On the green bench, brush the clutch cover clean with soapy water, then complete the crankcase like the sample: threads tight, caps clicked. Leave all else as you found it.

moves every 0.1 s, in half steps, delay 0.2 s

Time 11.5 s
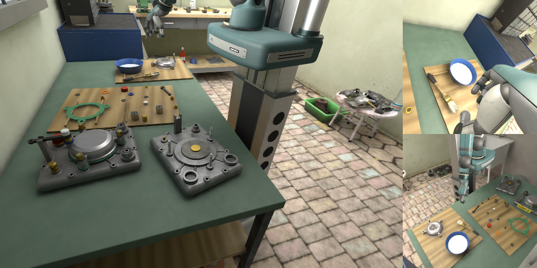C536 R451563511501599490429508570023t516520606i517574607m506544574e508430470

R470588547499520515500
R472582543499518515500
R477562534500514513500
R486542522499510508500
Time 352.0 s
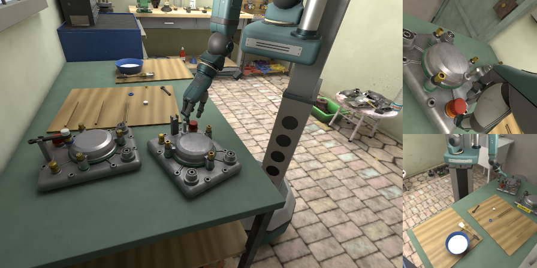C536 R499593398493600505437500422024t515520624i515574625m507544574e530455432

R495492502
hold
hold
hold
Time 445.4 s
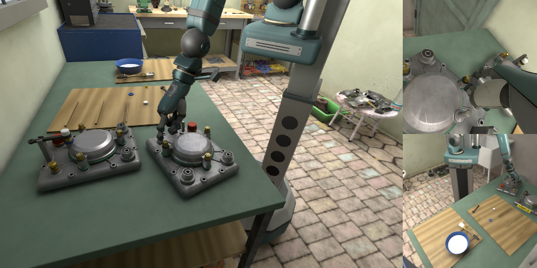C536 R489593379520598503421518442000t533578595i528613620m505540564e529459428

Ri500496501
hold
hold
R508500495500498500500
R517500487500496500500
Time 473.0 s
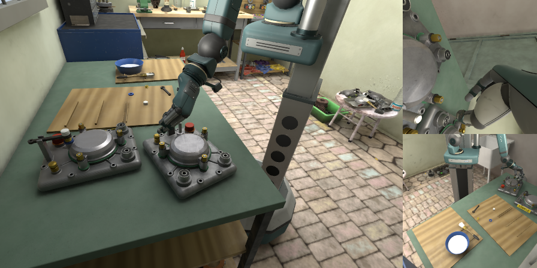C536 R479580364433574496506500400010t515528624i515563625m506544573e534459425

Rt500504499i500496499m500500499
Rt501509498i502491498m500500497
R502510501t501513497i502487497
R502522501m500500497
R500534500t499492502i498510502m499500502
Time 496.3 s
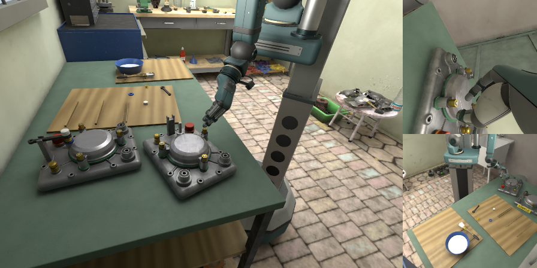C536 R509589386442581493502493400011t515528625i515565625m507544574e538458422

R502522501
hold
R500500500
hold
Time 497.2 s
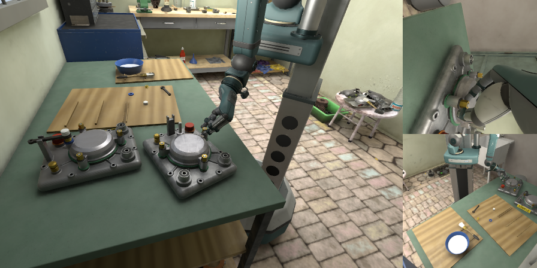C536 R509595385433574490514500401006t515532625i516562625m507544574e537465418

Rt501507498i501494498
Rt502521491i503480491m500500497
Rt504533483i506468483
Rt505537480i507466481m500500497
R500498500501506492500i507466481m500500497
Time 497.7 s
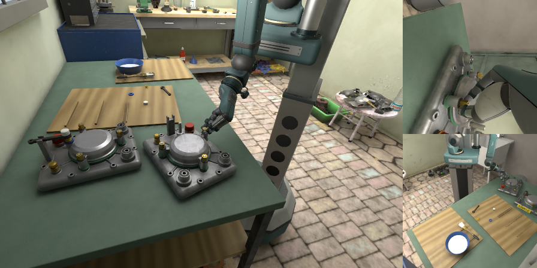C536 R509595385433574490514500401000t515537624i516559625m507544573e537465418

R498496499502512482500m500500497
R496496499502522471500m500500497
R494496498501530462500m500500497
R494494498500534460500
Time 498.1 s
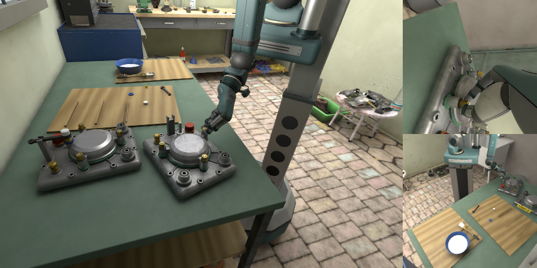C536 R509595385439579494509500400000t514537624i516558625m507544569e537464419

R494494498499536461500t508537480m500500497
R492496499496538464500
R492496499493540468500m500500497
R493496502492540469500
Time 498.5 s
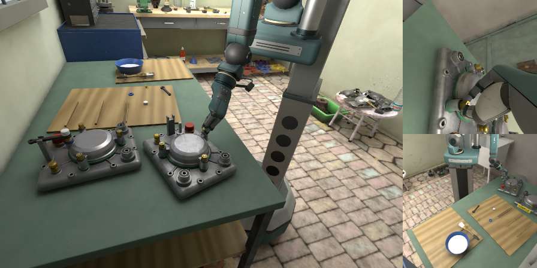C536 R509595384463593506484500401000t511537624i517557624m507544566e538458422

R491496501491540471500t513537480m500501498
R492496504492534476500
R494496504493526483500
R494498504495516492500t517537479i505469482
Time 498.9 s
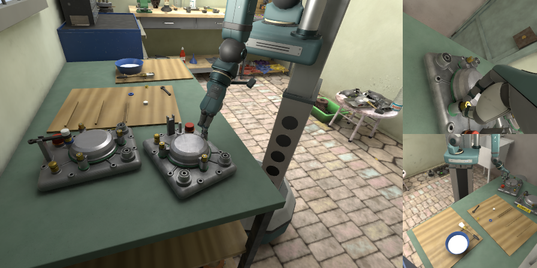C536 R509595384486599506457500409000t507538623i517556624m507545563e537457424

hold
Rt519536480
hold
Rt516528488i503476488
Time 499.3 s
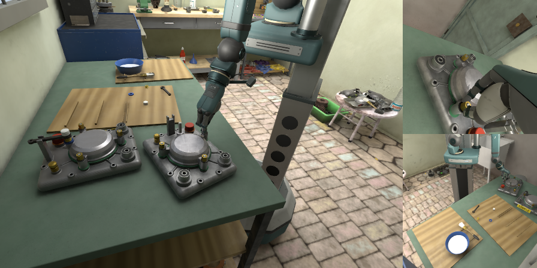C536 R509595384492600504449499414000t506539623i518556624m507545563e536456425

Rt506510497i501491497
Rt500499500i500501500
Rt500497500i500503500
Rt500496500i500505500
Rt505491500i499507500m500499505
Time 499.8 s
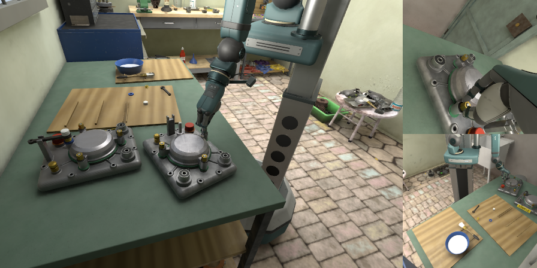C536 R509595384492600504449499414000t506537623i518557625m507545563e536456425

Rt507493501i498508500m500500506
Ri497504500m500500506
R500498500t504499501i498499501m499500506
R500488500m499499505
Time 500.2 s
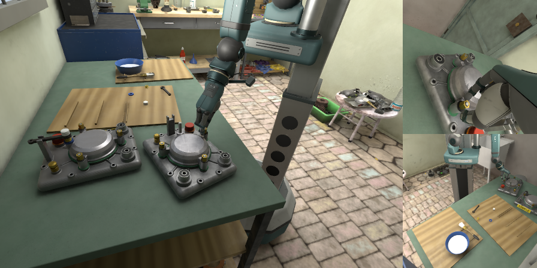C536 R508595385492600504449500414010t510529623i517565625m507545567e536456425

R502476501t502501500i500498500m500500502
R502462501m500500502
R502454501m500500501
R500456500
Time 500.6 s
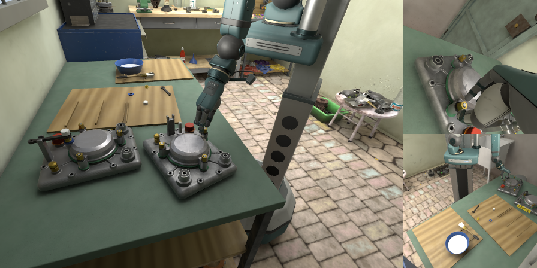C536 R508592384492600504449499414011t514528624i515565626m506544573e537454426

R499468502
R500484500
R500494500
hold
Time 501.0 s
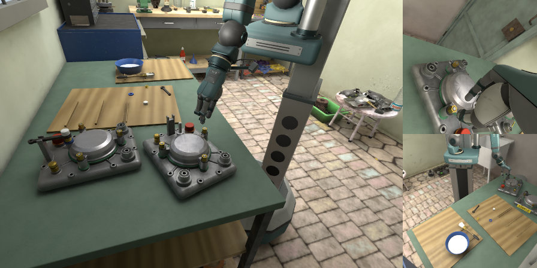C536 R508584385492600504449499414010t515529624i516565625m506544574e541448431

hold
R499488497502498501500
R500478487503492503500
R503480461503476514500
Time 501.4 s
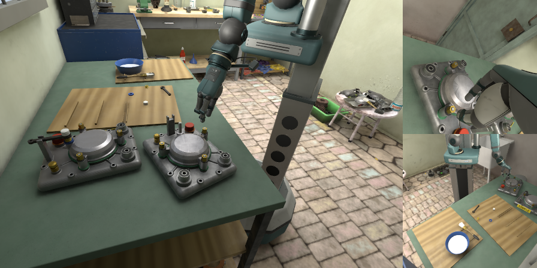C536 R508583385492600504449500414010t515529624i516565625m506544574e541447431

R505490434506458525500
R505498415507448534500
R507502409506446536500
R508508412506448536500
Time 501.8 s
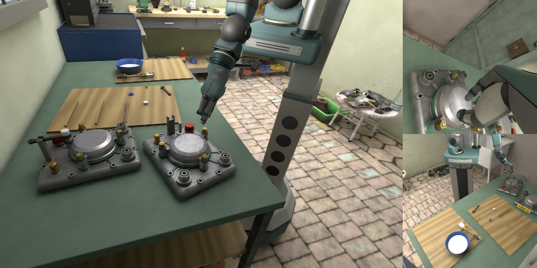C536 R508580375479598505469498405010t515529624i516565625m506544574e544447430

R508516418506452536500
R505532438503464527500
R505546462502478518500
R504550482501490509500
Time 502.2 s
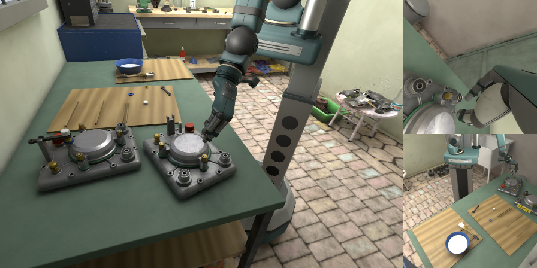C536 R508582357454589498504499400010t515529624i516565625m506544574e546453422

R505548493499496504500
R503540499
R502532501
R500516500
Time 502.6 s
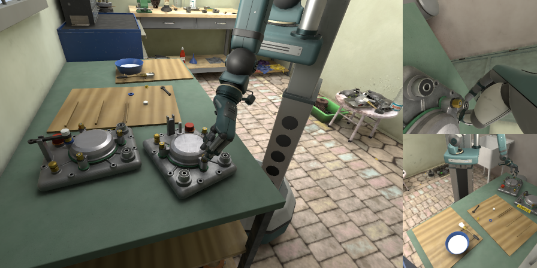C536 R508592354449586495511500401010t515529624i516565625m506544574e544462415

hold
hold
Rt500504500i500496500
hold
R500500500t500504500i500496500
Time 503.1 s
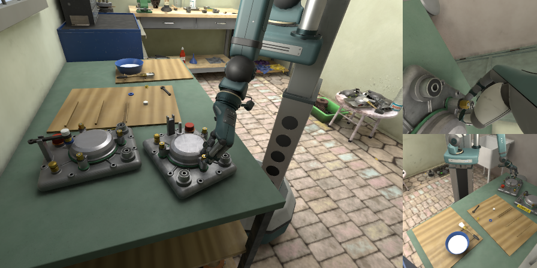C536 R508595354449586494511500401010t515529624i516565625m506544574e543466413

Rt500504500i500495500
hold
Rt500504500i500500499
Rt500506498i501492497
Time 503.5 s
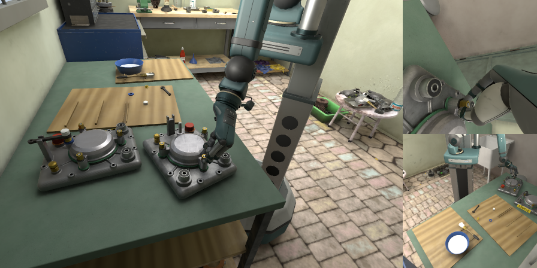C536 R508595354449586494511500401003t515534624i515560626m506544574e543466413

Rt502520492i504478491m500499498
Rt504532484i507466483m500500497
Rt505535481i508464479m500500497
R502500501501500498500m500500497
R500498500501506492500m500500497
R498498499502514484500m500500497
R496496499501526475500m500500497
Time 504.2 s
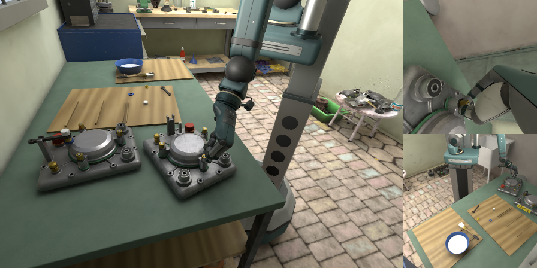C536 R508595354449586495511500401000t515537624i516558625m506544571e543466413

R496496499499534468500
R494496498497538467500m500500497
R494496500497540467500
R494496500494540468500
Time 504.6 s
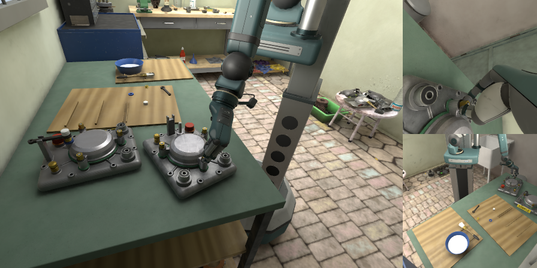C536 R508595353464593502495500400000t514537623i516558625m506544567e543465414

R493496502491542471500t508535481i507465480m500500497
R494496504489542473500
R494496504489542473500
R494498504486542474500t512535481m500501499
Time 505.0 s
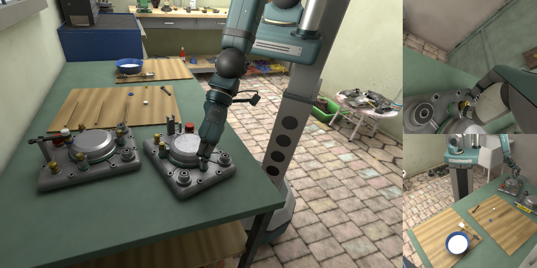C536 R508595353487599504467500406000t511537623i516557625m506544565e541464415

R494498506485540476500
R495498507488534481500
R495498507490524486500t516534482
R496498505494514494500
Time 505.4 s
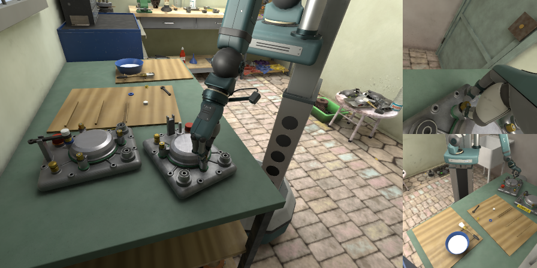C536 R508595353506600496440500420000t508538622i517556625m506545562e540465416

hold
Rt518534481i506467480
R499498504500500500500
hold
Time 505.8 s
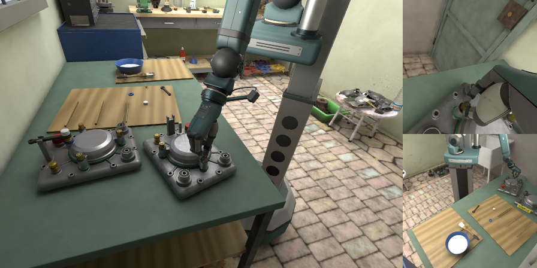C536 R508595353512599490431500427000t507538622i518556625m506545562e539465416

Rt514527489i504474487
Rt505510497i501491496
Rt499499500i500501500
Rt499497500i500503500
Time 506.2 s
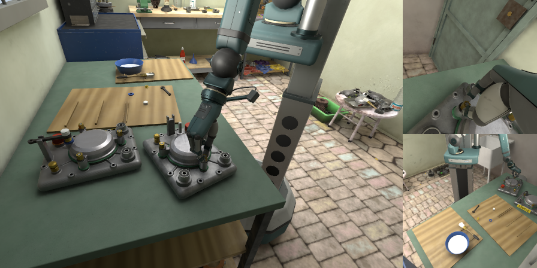C536 R508595353512599489431500427000t509537623i517557625m506545562e539465416

Rt500495500i500504500
Rt504493501i499506500m500499505
Rt505494501i498506500m500498507
Rt505497501i498503500m500499508
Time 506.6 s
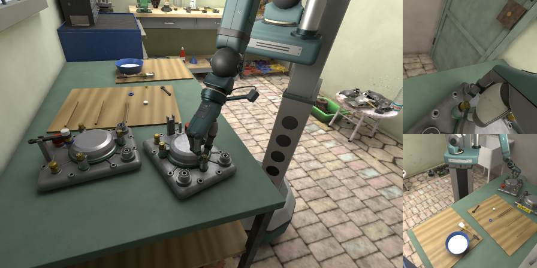C536 R507595354512599489431500427004t508534623i517561625m506545562e539464416

R500498500t503499501i499500500m500500506
R500488500t502500500m500500505
R499476502m500500502
R496462505t501500500m500500502
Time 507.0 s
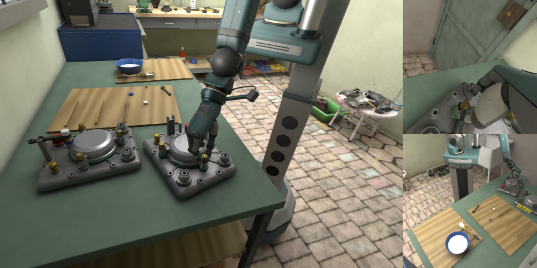C536 R507595354512599490431500427011t513529624i515566625m507544571e539464417

R493454508500502500500
R493458508
R493468508500502500500
R496482505
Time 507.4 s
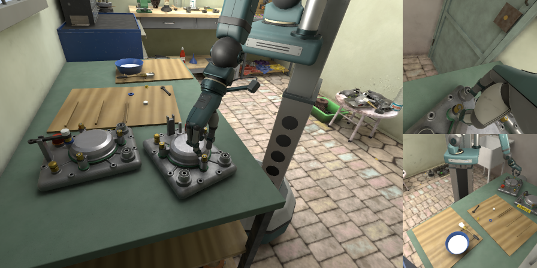C536 R507588354511599489431500428010t514529624i515565625m507543574e540459420

hold
hold
hold
R501502498502492505500
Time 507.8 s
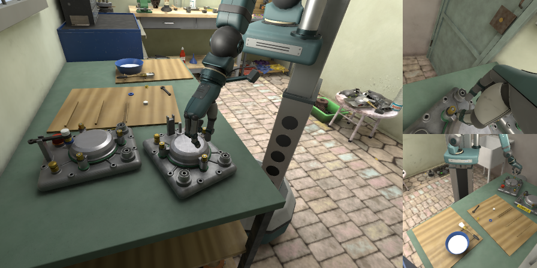C536 R506583355511599489430500428010t515529624i515565625m507544574e541456422

R503506497507482511500
R506510494510468519500
R509512493514456526500
R512514491516450531500
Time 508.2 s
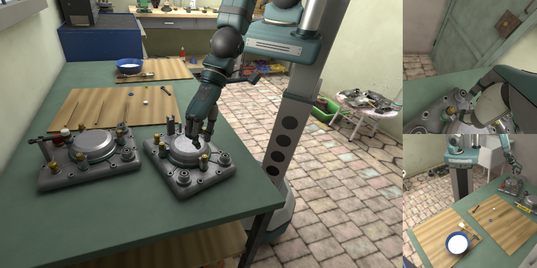C536 R506584355507600493437499423010t515529624i515565625m507544574e541456421

R512518491516448533500
R511528493514454531500
R510536495513462524500
R507536498508478513500
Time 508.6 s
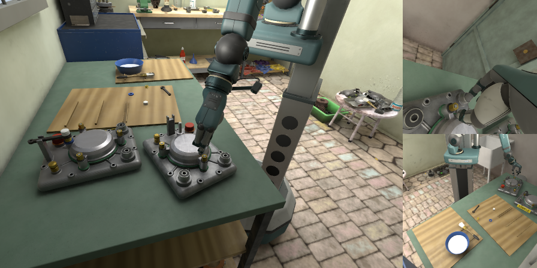C536 R507588354485599503468498405010t515529624i515565625m507544574e542459419

R503530499502492505500
R502518501499498502500
hold
hold
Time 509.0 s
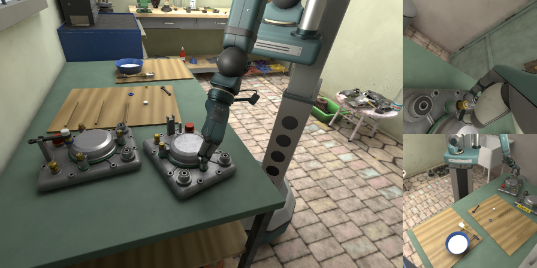C536 R508594353476597505481501402010t515529624i515565625m507544574e542464415

hold
Rt500505500i500496500
hold
Ri500495500
Rt500504500i500495500
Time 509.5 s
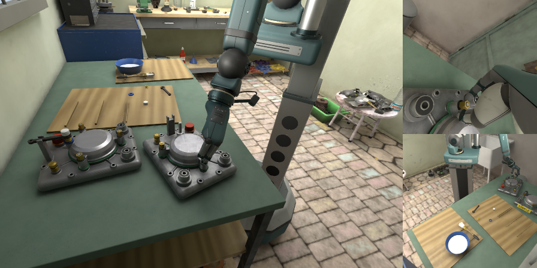C536 R508595353475597505481500402009t515530624i515564625m507544574e542464415

Rt500504500i500495500
Rt501500500i500499500
Rt502513495i503486494m500500499
Rt503527488i505473487m500500497
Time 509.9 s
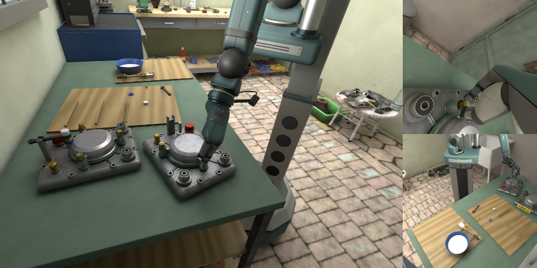C536 R508595353476597505481500402002t515534625i516559626m507544574e542464415

Rt505537481i508464479
Rm500500497
R500498500499504496500m500500497
R498498499497512490500m500500497
R497498501495522483500m500500497
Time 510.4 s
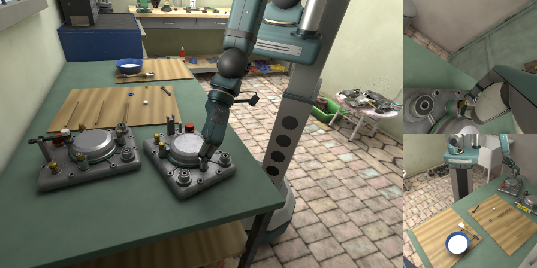C536 R508595353476597505481500402000t515536624i516557625m507544571e542464415

R495498502493532478500
R495498502491540473500t506536481m500500497
R495498502489542473500
R494498504486542474500
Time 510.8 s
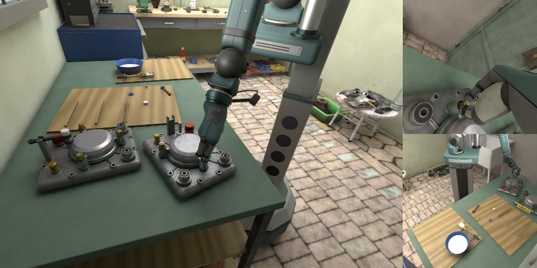C536 R508595353486599505467500406000t514536624i516557625m507544567e541464415

R494498506483542477500t509536481m500500497
R495498507483540477500
R495498507480540478500
R495500509478540479500t513535481m500501499
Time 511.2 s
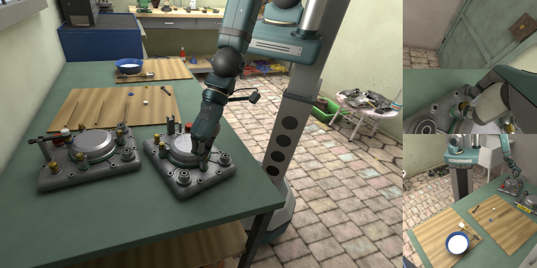C536 R508595353505600496441500419000t510537623i516557625m507544565e540465416

R494500511476540479500
R496500511477536481500
R497500509479528486500t516534482
R497500508486518491500
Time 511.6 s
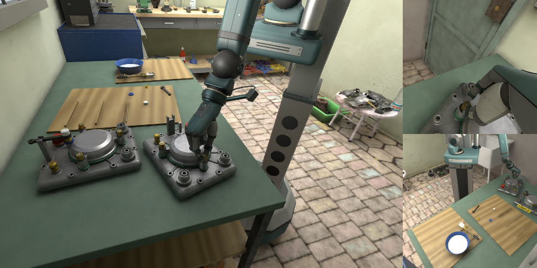C536 R508595353517596477421500439000t507538622i517556625m507545563e539465416

hold
Rt518534482i507467481
hold
hold
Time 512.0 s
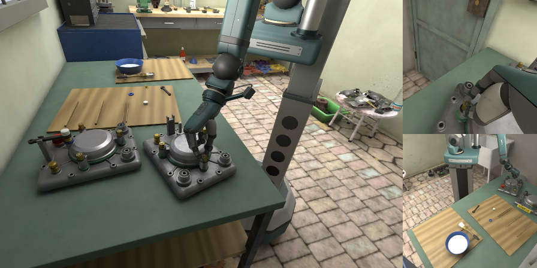C536 R508595353520592465413500451000t507538622i517557625m507545563e538466416

Rt510519493i503482492
Rt499500500i500499500
Rt498498500i499502500
Rt498496500i498504500
